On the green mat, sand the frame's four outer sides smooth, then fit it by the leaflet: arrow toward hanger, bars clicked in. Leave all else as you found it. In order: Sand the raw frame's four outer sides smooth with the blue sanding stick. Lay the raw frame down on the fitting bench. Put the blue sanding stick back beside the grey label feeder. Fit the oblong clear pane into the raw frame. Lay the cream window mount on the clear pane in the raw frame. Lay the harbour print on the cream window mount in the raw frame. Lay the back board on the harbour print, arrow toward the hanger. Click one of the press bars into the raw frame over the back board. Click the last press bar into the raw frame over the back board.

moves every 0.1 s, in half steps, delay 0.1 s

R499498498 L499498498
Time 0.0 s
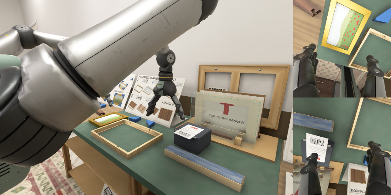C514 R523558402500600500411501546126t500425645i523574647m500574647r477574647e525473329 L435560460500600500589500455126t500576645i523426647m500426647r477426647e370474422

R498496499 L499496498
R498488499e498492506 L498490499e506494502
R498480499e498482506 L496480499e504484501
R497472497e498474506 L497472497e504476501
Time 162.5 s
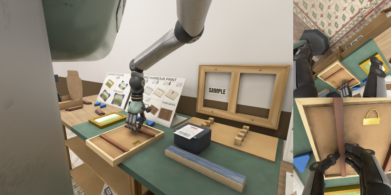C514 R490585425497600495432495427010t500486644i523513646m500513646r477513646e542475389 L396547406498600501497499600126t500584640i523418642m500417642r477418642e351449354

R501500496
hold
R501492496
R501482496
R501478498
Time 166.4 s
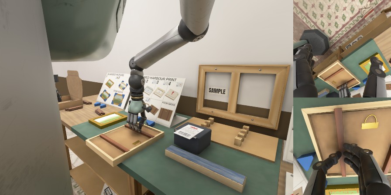C514 R492583423501600500431501428003t500490646i523511647m500511647r477511647e545474388 L396547406498600501497499600126t500584640i523418642m500417642r477418642e351449354

Rt500506497i500494498m500495498r500493498
Ri500495499m500496499
Rt500507497
Rt500508496i500495498m500496498r500494498
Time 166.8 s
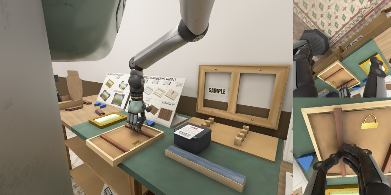C514 R492583423501600500431501428000t500492645i523508647m500508646r477508647e545474388 L396547406498600501497499600126t500584640i523418642m500417642r477418642e351449354

Ri500494498
R502506499t500509495m500495498r500493497
R502512499
R502518499t500511494i500493497m500494498
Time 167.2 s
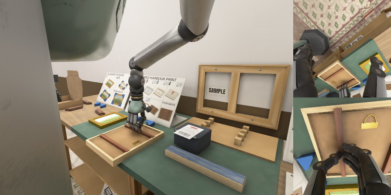C514 R492583423500600500431501428000t500492644i523508647m500508646r477508647e545474388 L396547405498600501497499600126t500584640i523418642m500417642r477418642e351449354

R502522499
R502524499t500513494i500492497r500492497
R504526499
R504528499t500515493m500493497r500491497
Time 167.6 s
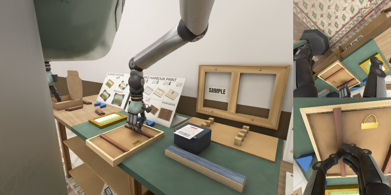C514 R492583423500600501430501428000t500491644i523508646m500508646r477507646e545475388 L396546405498600501497499600126t500584640i523418642m500417642r477418642e352449354

R504530499
Rt500516492i500491497m500492497r500490496
hold
Rt500518491i500490496m500491496
hold
Rt500519490i500489496r500489496
hold
Rt500521489m500490496r500488495
Rt500521488i500488495m500489495r500487495
R504528499
R504518499t500523487i500487495m500488495
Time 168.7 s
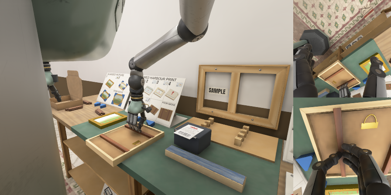C514 R492583423500600501431501428000t500491644i523508646m500508646r477507646e544475388 L396547405498600501497499600126t500584640i523418642m500417642r477418642e352450354

R504508499r500486494
R502500499t500524486i500486494
R502494499
R502492499t500526485m500487494r500485494
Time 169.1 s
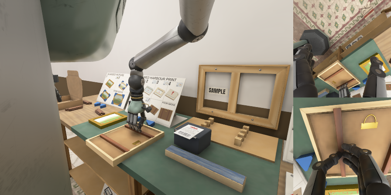C514 R492583423500600500431500428000t500491644i523507646m500507646r477507646e545475388 L396547406498600501497499600126t500584640i523418642m500417642r477418642e352450354

hold
Rt500527483i500485493m500486493r500484492
hold
Rt500528482i500484492m500485493r500483492
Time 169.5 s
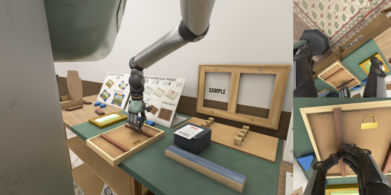C514 R492583423500600500431501428000t500491644i523507646m500507646r477507647e546474388 L396546406498600501497499600126t500584640i523418642m500417642r477418642e351449354

hold
Rt500529481m500485492
Rt500520488i500490495m500491495r500490495
Rt500502496i500503498m500503498r500503498
Rt500488500i500512500m500512500r500512500
Rt500485501i500513501m500513501r500514501
Rr500511501
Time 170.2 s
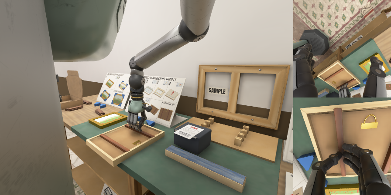C514 R492583423500600500430501428002t500490643i523511645m500511645r477510646e546474388 L396547406498600501497499600126t500584640i523418642m500417642r477418642e351449354

Rt500493501r500505500
Ri500501500m500501500r500501500
R501500498i500501500m500501500
R501506498
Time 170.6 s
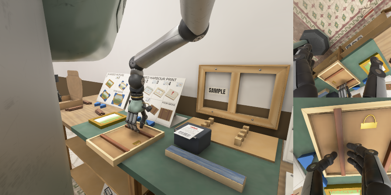C514 R492582423501600500431501428025t500478645i523520647m500520647r477521647e546474388 L396547406498600501497499600126t500584640i523418642m500417642r477418642e351449354

R501512496t500501500i500499500m500499500r500498500
R501512496t500503499i500498499
R501510498t500501500i500498500r500499500
Rt500504499i500498499m500498499r500498499
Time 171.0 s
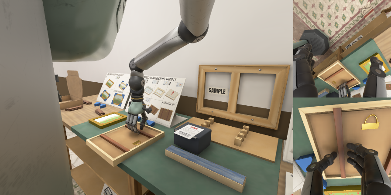C514 R492585423501600500431501428024t500478645i523520647m500520647r477519647e545475388 L396547406498600501497499600126t500584640i523418642m500417642r477418642e351449354

Rt500500501i500500501m500499500r500499500
Rt500500501i500499500m500499500r500498500
Rt500503500i500496500m500496500r500496500
Rt500505500i500495500m500496500r500495500
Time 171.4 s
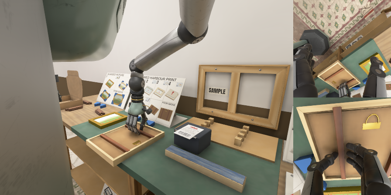C514 R492585423501600500431501428021t500480645i523519647m500519646r477518646e545476388 L396547406498600501497499600126t500584640i523418642m500417642r477418642e351449354

Rt500505500i500495500m500496500r500495500
Rt500499500i500495500m500496500r500496500
Rt500499500i500495500m500496500r500495500
Ri500499500m500496501r500501500
